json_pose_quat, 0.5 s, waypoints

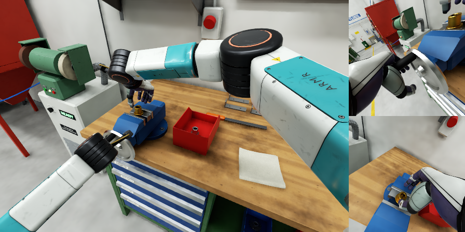R 713 -76 1097, 18 18 -97, 70 -71 0, 40, tips 15 20 122, 22 76 123, 4 75 123, -12 71 120, -28 75 108. L 587 61 984, 30 -17 -94, -85 -49 -18, 46, tips 15 -17 122, 21 -78 123, 4 -78 123, -12 -79 120, -28 -80 107. Camera 115 -28 1446, 76 -26 -59, -32 -95 0
{"right": {"position": [0.713, -0.076, 1.097], "rotation": [0.048, -0.917, -0.378, -0.120], "gripper": 0.040, "thumb": [0.015, 0.020, 0.122], "index": [0.022, 0.076, 0.123], "middle": [0.004, 0.075, 0.123], "ring": [-0.012, 0.071, 0.120], "little": [-0.028, 0.075, 0.108]}, "left": {"position": [0.587, 0.061, 0.984], "rotation": [0.003, -0.846, 0.503, -0.175], "gripper": 0.046, "thumb": [0.015, -0.017, 0.122], "index": [0.021, -0.078, 0.123], "middle": [0.004, -0.078, 0.123], "ring": [-0.012, -0.079, 0.120], "little": [-0.028, -0.080, 0.107]}}

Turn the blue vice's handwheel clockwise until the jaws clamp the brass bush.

{"right": {"position": [0.713, -0.076, 1.119], "rotation": [0.048, -0.917, -0.378, -0.119], "gripper": 0.045, "thumb": [0.015, 0.018, 0.122], "index": [0.021, 0.078, 0.123], "middle": [0.004, 0.077, 0.123], "ring": [-0.012, 0.078, 0.120], "little": [-0.028, 0.079, 0.107]}, "left": {"position": [0.594, 0.054, 0.981], "rotation": [0.003, -0.846, 0.503, -0.176], "thumb": [0.015, -0.017, 0.123], "index": [0.021, -0.077, 0.123]}}
